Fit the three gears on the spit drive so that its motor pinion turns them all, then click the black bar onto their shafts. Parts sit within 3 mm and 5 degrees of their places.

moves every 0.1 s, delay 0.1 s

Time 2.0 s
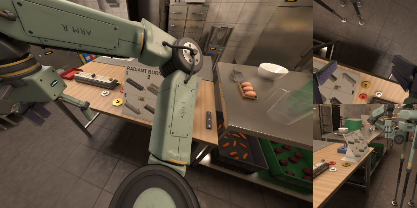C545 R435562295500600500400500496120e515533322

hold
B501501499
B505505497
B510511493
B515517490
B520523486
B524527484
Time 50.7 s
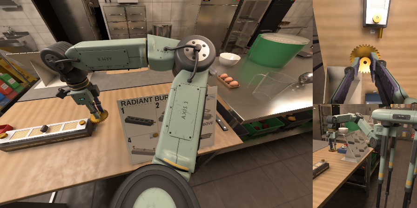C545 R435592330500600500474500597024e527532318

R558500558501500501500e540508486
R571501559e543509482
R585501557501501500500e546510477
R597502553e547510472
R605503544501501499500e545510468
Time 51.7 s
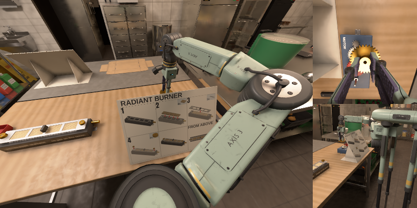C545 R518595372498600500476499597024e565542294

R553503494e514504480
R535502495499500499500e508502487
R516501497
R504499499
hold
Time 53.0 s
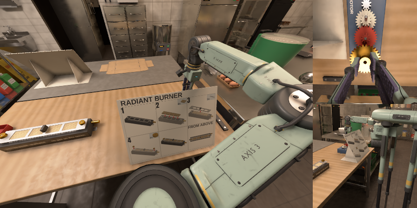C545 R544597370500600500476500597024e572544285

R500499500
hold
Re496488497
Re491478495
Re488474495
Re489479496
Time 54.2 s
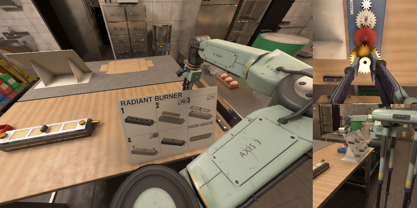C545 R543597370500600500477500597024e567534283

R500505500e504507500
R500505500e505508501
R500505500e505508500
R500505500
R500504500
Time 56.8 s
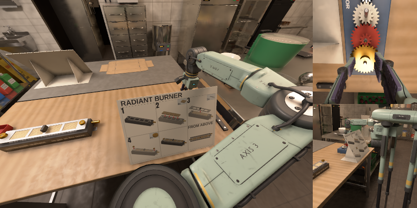C545 R543608370500600500477500597046e572545285

R505477500500502500500e502505500
R513471502500506500500
R523473504500511500500
R530484506500516500500
R535494507500519500500
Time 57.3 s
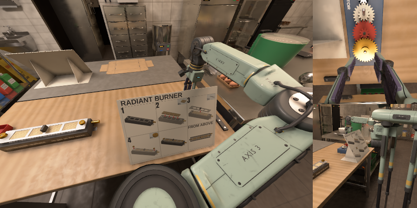C545 R550596371500600500487500599046e573545284

R535499507500519500500
R534500506500518500500
R533500505500519499500
R533501503500519499500
R531501501500519500500
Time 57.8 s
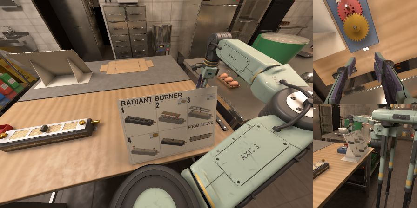C545 R568595374500600500522500598046e572545285

R531502497500519500500
R529502493500519499500
R526502488500518499500
R524503483500519500500
R521504478501519500500
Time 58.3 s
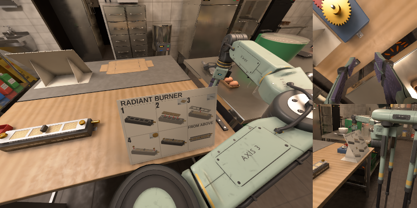C545 R583596371500600500553500585046e575546281

R517504474500519500500
R513504472500519500500
R510505471500519500500e511504472
R508506470500519500500e511507470
R508509470500519500500
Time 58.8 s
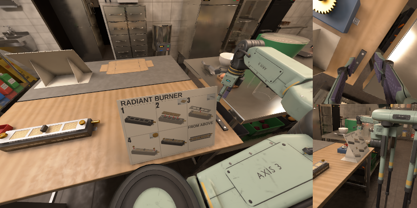C545 R590598359500600500576500565046e579545269

R507513471499518500500
R507519473499518500500
R506527478500519500500
R504533485500519501500
R502534492500515501500
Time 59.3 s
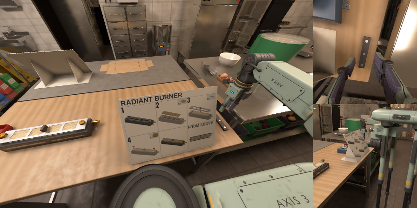C545 R594608344500600500595500532046e583548254

R501529497500508500500
R500520499500503500500
R500509500
hold
hold
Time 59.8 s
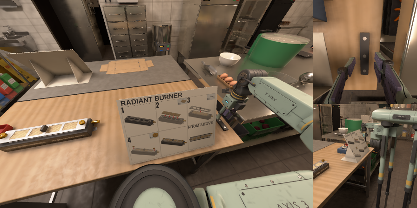C545 R594619342500600500598500521046e584552253

R499506500
R499512500
R499517500
R499517500
R499515500
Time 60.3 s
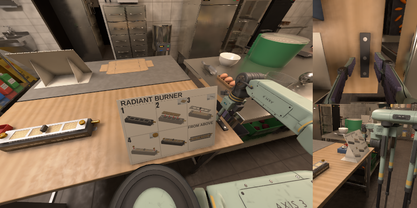C545 R594624342500600500598500522046e585554253

R500511500
R500507500
hold
hold
R500500500500501500469
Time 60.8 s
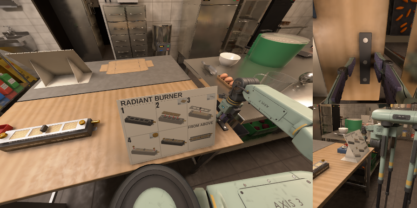C545 R594628343500600500598500522046e585556253

hold
R500500500500500500500
hold
hold
hold
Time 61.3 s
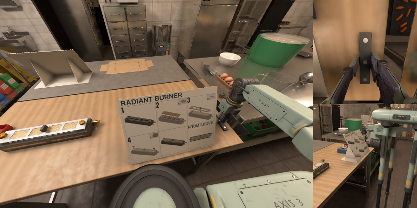C545 R594628343500600500598500521026e585556253

hold
hold
hold
hold
R500489500
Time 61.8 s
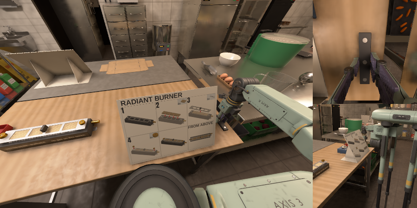C545 R594628342500600500598500521025e585556253

R500477500
R500461500
R500452500
R499445505500499500500e496488506
R497449511499497500500e496492513
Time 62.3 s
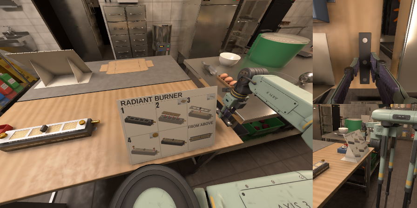C545 R594611343500600500598500521025e583549253

R495460521499491500500e495493524
R492472530500485500500
R490484535500481500500
R491492536500479499500
R491498535500480499500
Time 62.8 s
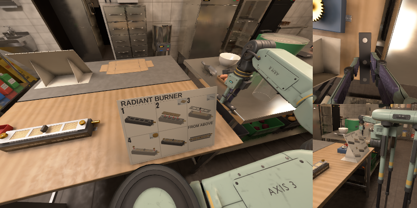C545 R590595354499600500592501539025e580547265

R490499534500480500500
R487500532501480500500
R483500529501480500500
R478501524501480499500
R475500519500480499500
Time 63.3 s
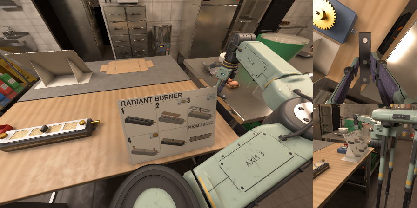C545 R583595372499600500569501572025e575550285

R472500512500480500500
R469499507500480500500
R468500502501480500500
R468499498500480501500
R468500494500480501500
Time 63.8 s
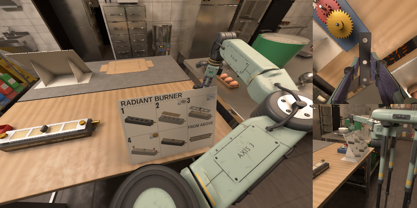C545 R568595377501600500539499592025e573550288

R468500493500481500500
R467500491500480500500
R465500491499480501500
R464500491499480501500
R463501491500480500500
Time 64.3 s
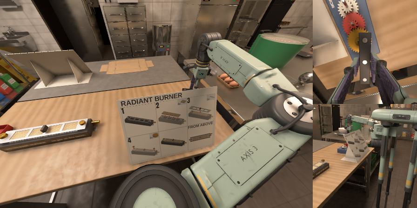C545 R552595373500600500508500600025e574550286

R461503490500481500500
R461507490499484501500
R469511492499490501500
R479513495
R491509497
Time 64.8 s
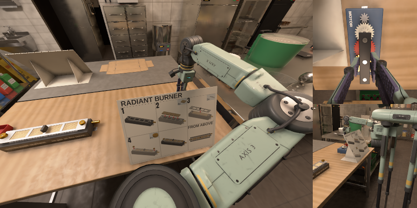C545 R533598368500600500478500598025e573551289

R497503499
hold
hold
R500500500
R500502500
R500503500500500501500
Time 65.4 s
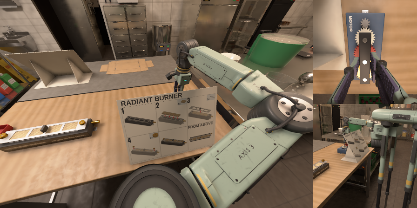C545 R531600368500600500478500598025e573552289

R500504500
R501504500
R500504500
R500505500
R500505500
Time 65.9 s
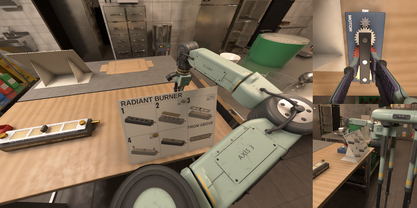C545 R531602368499600500478500598025e574553289

R500505500
R500505500
R500506500
R500506500
R501508500
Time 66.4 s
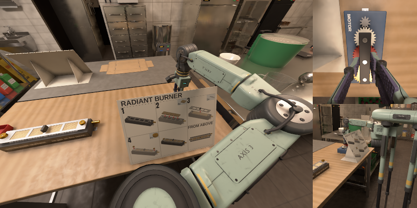C545 R531604368500600500478500598025e574554289

R501510500
R501511500
hold
R500511500
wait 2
R500507500
R500504500
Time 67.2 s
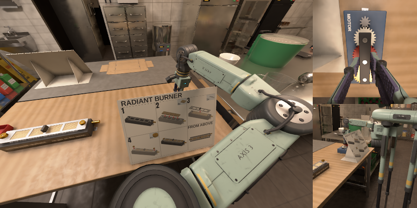C545 R531604368499600500478500598025e574554289

R500500500
R500497500
R500496500
hold
hold
